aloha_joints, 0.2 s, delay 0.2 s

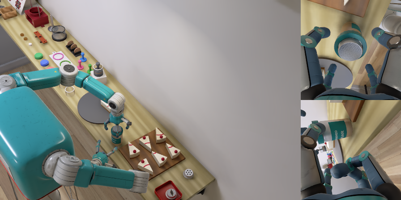R joints 55 38 -113 124 -30 -75 -27, 347 -78 61, 76 45 -47, -65 45 -62, 30, tips 0 -63 124, -15 0 88, 0 -20 70, -74 0 123. L joints 80 13 -79 70 -98 81 -52, 463 -16 128, 0 0 -100, -56 -83 0, 95, tips 0 54 123, 54 0 123, 0 -54 123, -54 0 123. Torso joints 576. Camera -253 -1000 1626, 48 50 -72, 76 -64 6
[1.404, 0.234, -1.381, 1.223, -1.714, 1.415, -0.909, 0.75, 0.000, 0.054, 0.123, 0.054, 0.000, 0.123, 0.000, -0.054, 0.123, -0.054, 0.000, 0.123, 0.961, 0.660, -1.965, 2.164, -0.517, -1.309, -0.468, 0.24, 0.000, -0.063, 0.124, -0.015, 0.000, 0.088, 0.000, -0.020, 0.070, -0.074, 0.000, 0.123, 0.576]

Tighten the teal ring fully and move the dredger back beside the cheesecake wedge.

[1.390, 0.471, -1.262, 1.536, -1.688, 1.393, -0.848, 0.75, 0.000, 0.054, 0.123, 0.054, 0.000, 0.123, 0.000, -0.054, 0.123, -0.055, 0.000, 0.123, 0.962, 0.660, -1.964, 2.164, -0.516, -1.309, -0.469, 0.25, 0.000, -0.063, 0.124, -0.021, 0.000, 0.074, 0.000, -0.017, 0.080, -0.074, 0.000, 0.123, 0.576]
